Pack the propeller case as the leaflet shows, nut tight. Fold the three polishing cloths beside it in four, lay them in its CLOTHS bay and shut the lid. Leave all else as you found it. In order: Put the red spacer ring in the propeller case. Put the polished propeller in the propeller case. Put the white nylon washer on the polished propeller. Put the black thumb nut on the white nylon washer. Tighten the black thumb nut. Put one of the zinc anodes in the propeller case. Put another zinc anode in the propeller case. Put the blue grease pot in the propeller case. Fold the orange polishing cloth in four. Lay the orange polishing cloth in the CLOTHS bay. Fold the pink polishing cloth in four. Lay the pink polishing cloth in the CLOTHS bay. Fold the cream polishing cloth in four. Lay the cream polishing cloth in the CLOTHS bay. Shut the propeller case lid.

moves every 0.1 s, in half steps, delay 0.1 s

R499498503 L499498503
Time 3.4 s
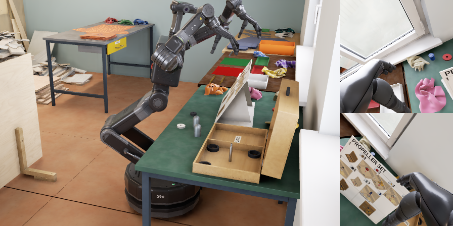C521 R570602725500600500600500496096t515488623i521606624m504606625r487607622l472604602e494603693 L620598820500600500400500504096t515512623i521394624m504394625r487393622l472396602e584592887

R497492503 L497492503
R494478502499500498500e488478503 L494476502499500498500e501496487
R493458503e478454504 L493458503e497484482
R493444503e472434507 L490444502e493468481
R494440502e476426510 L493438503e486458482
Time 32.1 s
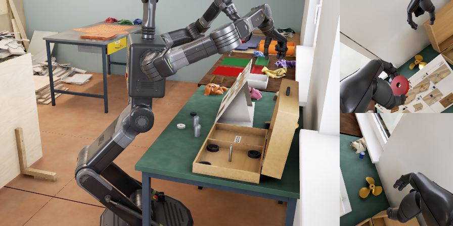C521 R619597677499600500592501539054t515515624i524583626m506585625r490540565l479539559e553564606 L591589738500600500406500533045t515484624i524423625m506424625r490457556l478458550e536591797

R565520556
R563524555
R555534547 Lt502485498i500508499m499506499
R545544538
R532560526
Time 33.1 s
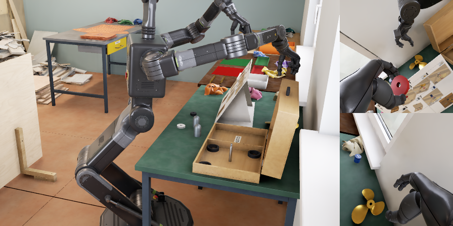C521 R643622698500600500592500539061t515509624i524585626m506585625r490540566l478540560e565578632 L591588738500600499406500533044t516483624i525423625m505424625r490457556l478458550e536591797

R507584508
R507574506
R505558502e505524513
R503540503e503516514
R501518502e500510506
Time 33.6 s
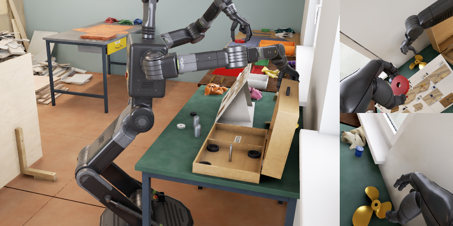C521 R646643700500600500592500539061t515509624i524585626m506585625r490540566l478540560e568588634 L591589739500600499406500533044t516483624i525423625m505424625r490457556l478458550e536591797

hold
hold
hold
hold
hold
hold
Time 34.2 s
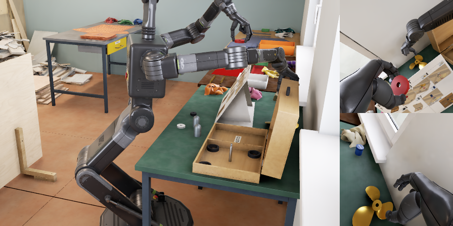C521 R646646700500600500592500539061t515509624i524585626m506585625r490540566l478540560e568589635 L591589739500600499406500533044t516483624i525423625m505424625r490457556l478458550e536591797

hold
R499498496
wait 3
R497508499
R497520499 Lt500486498i498509499m501506499
R498534501500502500500
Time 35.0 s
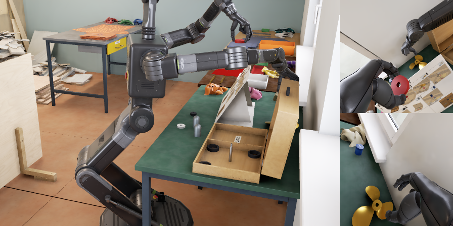C521 R646647700500600500592500539061t515509624i524585626m506585625r490540566l478540560e568590635 L591589739500600499406500533044t516483624i525423625m505424625r490457556l478458550e536591797

R500540500
R500546500
R499546498
R497546499500502500500
R499546498
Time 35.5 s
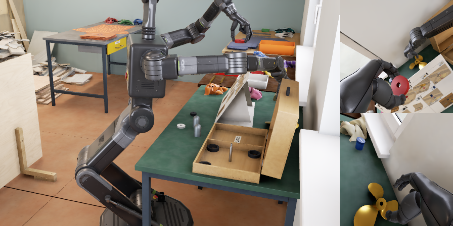C521 R647658700500600500592500538061t515509624i524585626m506585625r490540566l478540560e568595636 L591589739500600499406500533045t515483624i524423625m506424625r490457556l478458550e536591797

R499548498
R499546498499500498500
R497542499e500520511
R496536500
R497528499
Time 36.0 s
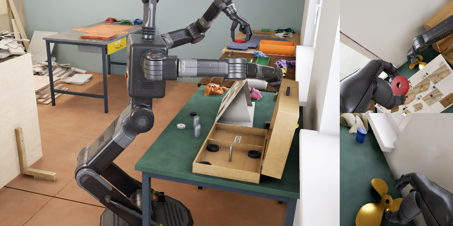C521 R647670700500600500593500538061t515509624i524585626m506585625r490540566l478540560e569602637 L591589739500600499406500533045t515483624i524423625m506424625r490457556l478458550e536591797

R497520499
R499510498
hold
hold
hold
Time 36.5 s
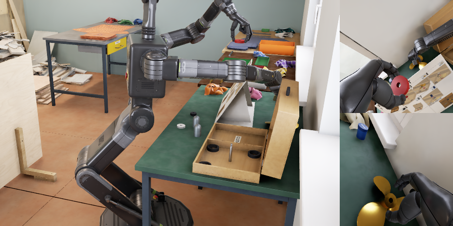C521 R647674700500600500593500537061t515509624i524585626m506585625r490540566l478540560e569604639 L591589739500600499406500533045t515483624i524423625m506424625r490457556l478458550e536591797

hold
R497500499
R497504499
R497506499 Lt502485498
R497506499
R497506499
R497508499
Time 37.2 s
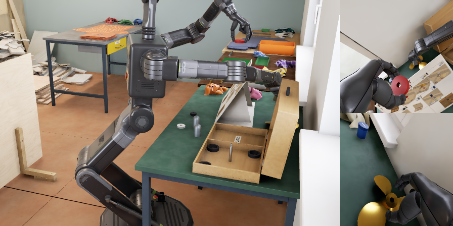C521 R647676700500600500593500537061t515509624i524585626m506585625r490540566l478540560e569605639 L591589739500600499406500533045t515483624i524423625m506424625r490457556l478458550e536591797

R497508497
R497508497
R497508499
R497508499501500502500
R497506499
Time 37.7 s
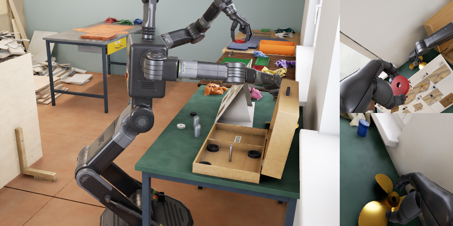C521 R647678700500600500593500537061t515509624i524585626m506585625r490540566l478540560e569607639 L591589739500600499406500533045t515483624i524423625m506424625r490457556l478458550e536591797

R497504499
R497502499
R497500499
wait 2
Rt500506500i500495500m501495500
hold
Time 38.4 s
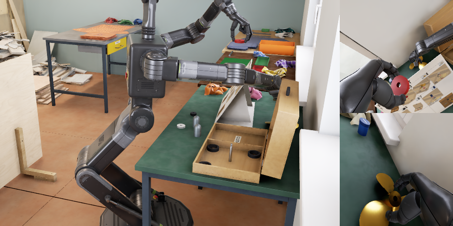C521 R647679700499600500593501537061t515509624i524585626m506585625r490540566l478540560e568608640 L591589739500600499406500533045t515483624i524423625m506424625r490457556l478458550e536591797

Rm500495500
Rt500505500i500495500m500495500
Rt499500500i500495500m500495500
Ri500495500m500495500
Ri500495500m500495500
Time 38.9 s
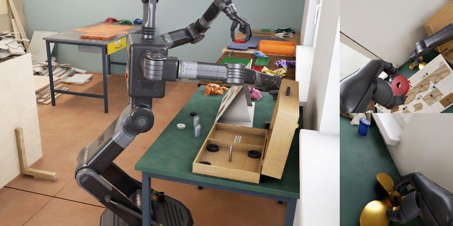C521 R647679700499600500593501537049t516512624i524577626m506576625r490540566l478540560e568608640 L591589739500600499406500533045t515483624i524423625m506424625r490457556l478458550e536591797

Ri500494500m500495500
Ri500494500m500495500
Ri500494500m500495500
Ri500494500m500499500
Rt500509500i500496499m500496499r500500499
R497500497t501525496i498489497m499489496r500500498l501500498
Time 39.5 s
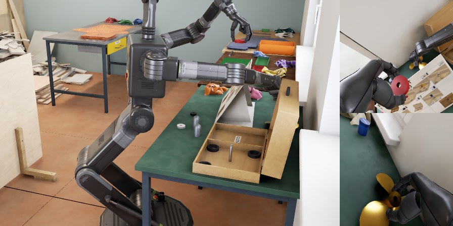C521 R647679700499600500593501537043t516511624i524569626m506570626r490540566l478540560e568608640 L591589739500600499406500533045t515483624i524423625m506424625r490457556l478458550e536591797

Rt503540489i497482493m499482492r500500497
Rt503539487i497481493m499482492r500500497l501500497
Rt503539486i498477492m499478491r500500497
Rt502538486r500500497l501500498
Rr500500497l500500498
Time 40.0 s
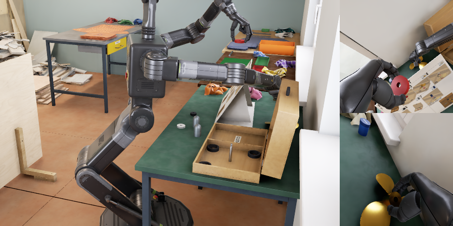C521 R647680701499600500593501538031t517521624i523566625m506568624r490540563l479540557e568608640 L591589739500600499406500533045t515483624i524423625m506424625r490457556l478458550e536591797

Ri495480493r500500497l500500498
hold
R499494496r500501497l500501498
R499488496
R499480496
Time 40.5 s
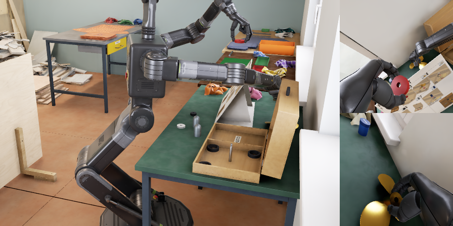C521 R647679701499600500593501538029t516522624i524564625m503567625r490539559l479540554e568608640 L591589739500600499406500533045t515483624i524423625m506424625r490457556l478458550e536591797

R499472498i497480492m502478490r500501499l500501498
R498464501
R496464500
R496462500r500501499
R497462499
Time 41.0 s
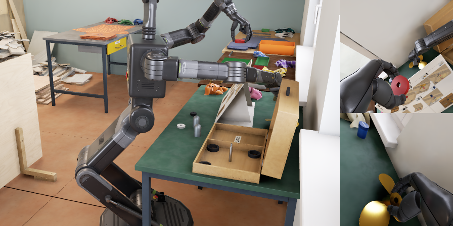C521 R647675700499600500593501537029t516521624i523564625m504567625r490541557l478541551e569605638 L591589738500600499406500533045t515483624i524423625m506424625r490457556l478458550e536591797

R497466499e501482502
R497474499t501538485r499501499e499484503
R497476499
R497480499
hold
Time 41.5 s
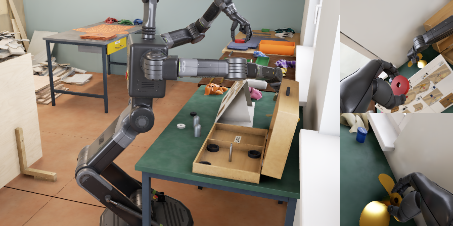C521 R647669700500600500593500537029t515521624i523564625m504567626r490542556l478542551e569601637 L591589739500600499406500533045t515483624i524423625m506424625r490457556l478458550e536591797

hold
hold
R496476500
R496456500
R495432498
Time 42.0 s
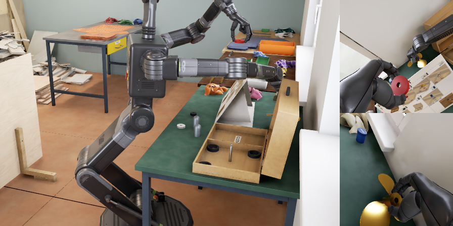C521 R647668700499600500593501537029t515521624i523564625m504567626r490542556l478542551e569601637 L591589739500600499406500533045t515483624i524423625m506424625r490457556l478458550e536591797

R494422496
R492414497e497458493
R493414498e495456498
R493414498499500498500e495458498
R492414497e495462498
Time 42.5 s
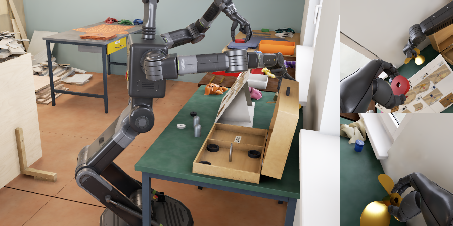C521 R646651700500600500593500537029t515521624i523564625m504567626r490542556l478542551e568591634 L591589738500600499406500533045t515483624i524423625m506424625r490457556l478458550e536591797

R490414495t503538486m501477489r500501500e491460495
R489414494e492464497
R486416493e489464494
R486416493e490466497
R484414493e489464500
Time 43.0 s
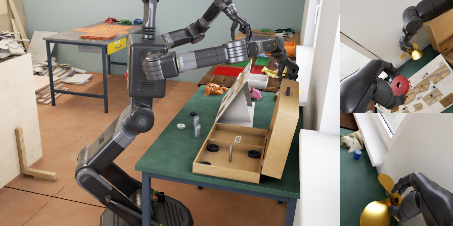C521 R644631699500600500593500537029t515521624i523564625m504567626r490543556l478542551e566582632 L591589739500600499406500533045t515483624i524423625m506424625r490457556l478458550e536591797

R484414493e488464503
R484416491e488464503
R482418492e487468499
R475426486e485468489
R469438480500502500500e486470480
